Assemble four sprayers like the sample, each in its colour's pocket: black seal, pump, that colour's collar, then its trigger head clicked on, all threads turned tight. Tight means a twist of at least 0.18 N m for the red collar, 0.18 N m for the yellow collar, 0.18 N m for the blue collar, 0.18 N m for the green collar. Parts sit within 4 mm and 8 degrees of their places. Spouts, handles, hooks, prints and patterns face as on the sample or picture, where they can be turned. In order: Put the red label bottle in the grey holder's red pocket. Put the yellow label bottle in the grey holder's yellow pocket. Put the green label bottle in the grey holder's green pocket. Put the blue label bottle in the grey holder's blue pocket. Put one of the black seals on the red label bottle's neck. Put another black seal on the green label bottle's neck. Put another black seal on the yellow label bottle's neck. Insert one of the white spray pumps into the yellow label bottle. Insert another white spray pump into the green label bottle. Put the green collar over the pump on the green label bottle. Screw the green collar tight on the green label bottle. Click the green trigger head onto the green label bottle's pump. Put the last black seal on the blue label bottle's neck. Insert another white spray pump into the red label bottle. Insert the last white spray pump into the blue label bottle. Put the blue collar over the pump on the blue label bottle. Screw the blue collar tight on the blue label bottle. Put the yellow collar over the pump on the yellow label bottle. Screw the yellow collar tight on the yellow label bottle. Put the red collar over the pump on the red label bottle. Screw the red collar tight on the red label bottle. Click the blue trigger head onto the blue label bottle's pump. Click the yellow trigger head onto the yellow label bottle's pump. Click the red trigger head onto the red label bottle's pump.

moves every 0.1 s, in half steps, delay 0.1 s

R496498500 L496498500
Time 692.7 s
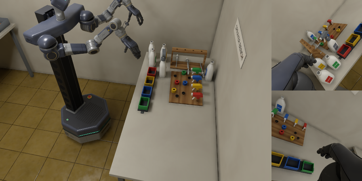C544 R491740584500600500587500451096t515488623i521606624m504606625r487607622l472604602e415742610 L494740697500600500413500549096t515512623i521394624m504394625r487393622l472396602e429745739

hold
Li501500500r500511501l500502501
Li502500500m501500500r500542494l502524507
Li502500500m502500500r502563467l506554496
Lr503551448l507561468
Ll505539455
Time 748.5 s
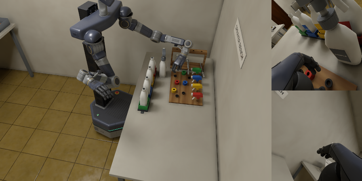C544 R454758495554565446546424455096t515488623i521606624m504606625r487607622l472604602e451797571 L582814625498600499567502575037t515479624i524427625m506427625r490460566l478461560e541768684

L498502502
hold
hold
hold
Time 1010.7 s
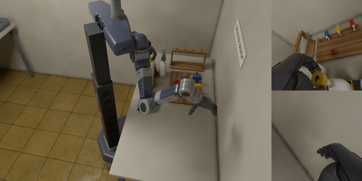C544 R585732442500600500599500515096t515488623i521606624m504606625r487607622l472604602e517739459 L524769604500600500404500473032t515477624i524430625m506429625r490457556l478458551e462746661

L498528498
L498520500
L498514502
L498512500
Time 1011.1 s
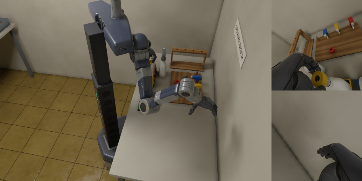C544 R585732442500600500599500515096t515488623i521606624m504606625r487607622l472604602e517739459 L524775603499600500404499473032t515477624i524430625m506429625r490457556l478458551e461744663

L496512500
L496514502
L498520502
L498524502
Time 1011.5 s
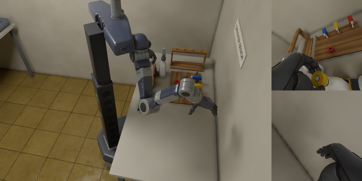C544 R585732442500600500599500515096t515488623i521606624m504606625r487607622l472604602e517739459 L524778603499600500404499474032t515477624i524430625m506429625r490457556l478458551e460743664

L496526500
L496524502
L498518502
L498512500
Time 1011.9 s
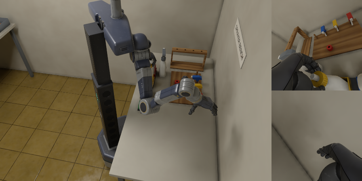C544 R585732442500600500599500515096t515488623i521606624m504606625r487607622l472604602e517739459 L524783603499600500404499473032t515477624i524430625m506429625r490457556l478458551e459742665

hold
hold
L498502502502514500500t501487498i498507499m501505499
L498502502502532500500t501486497m501506499
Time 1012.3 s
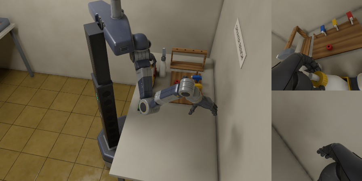C544 R585732442500600500599500515096t515488623i521606624m504606625r487607622l472604602e517739459 L524785603500600500404500473032t515477624i524430625m506429625r490457556l478458551e459742665

L498502502500558500500
L498502502500582500500
L496502502500592500500e551346576
L496502502498592500500
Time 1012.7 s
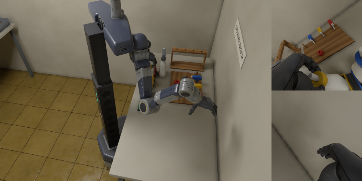C544 R584732442500600500599500515096t515488623i521606624m504606625r487607622l472604602e517739459 L524785603500600501401500515032t515476624i523430625m507429625r490457556l478458551e462725677

L498502502498578502500
L498502502498560500500
L498500502500534500500
hold
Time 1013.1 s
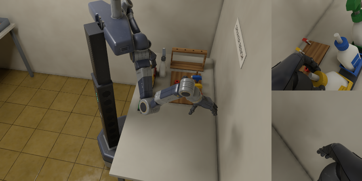C544 R585732442500600500599500515096t515488623i521606624m504606625r487607622l472604602e517739459 L524785604500600500425500567032t515476624i523430626m507429625r490457556l478458551e479694684

hold
hold
hold
Le486518501
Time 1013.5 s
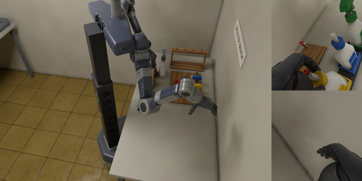C544 R585732442500600500599500515096t515488623i521606624m504606625r487607622l472604602e517739459 L524785604500600501429499570032t515476624i523429626m507429625r490457556l478458551e482691683

Le466536506
Le455542507
Le452546505
Le450554499
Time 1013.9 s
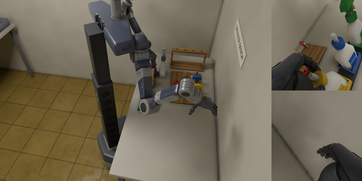C544 R585732442500600500599500515096t515488623i521606624m504606625r487607622l472604602e517739459 L524785604500600501429499570032t515476624i523429626m507429625r490457556l478458551e475697684

Le444560494
Le439566488
L498502500e439572480
Le438576472
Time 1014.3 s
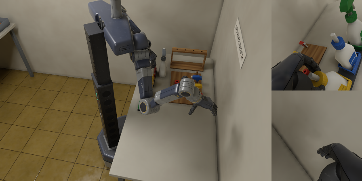C544 R585732442500600500599500515096t515488623i521606624m504606625r487607622l472604602e517739459 L524785604500600501429499570032t515476624i523429626m507429625r490457556l478458551e463710683

Le438578462
Le437582450
Le440580440
Le450572436
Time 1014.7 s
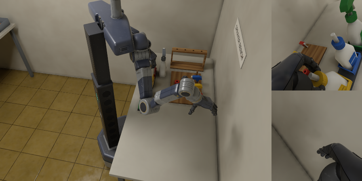C544 R585732442500600500599500515096t515488623i521606624m504606625r487607622l472604602e517739459 L524785604500600500429500570032t515476624i523430626m507429625r490457556l478458551e449728674

Le473544458
hold
hold
L498502502t499489497i500506498m499505498
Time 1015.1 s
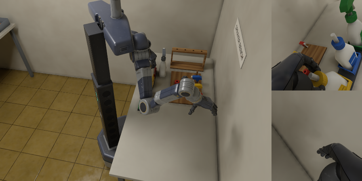C544 R585732442500600500599500515096t515488623i521606624m504606625r487607622l472604602e517739459 L524785604500600500429500570032t515476624i523430626m507429625r490457556l478458551e442737665

L498504502t500495499i500503499m500502499
Lt500501500i500499500m500499500
L498502502500502500500t500502500i499498500m501498500
L498500504500512500500t500503500i499497500m500497500
L498498506498520498500t500504500i500496500m500496500
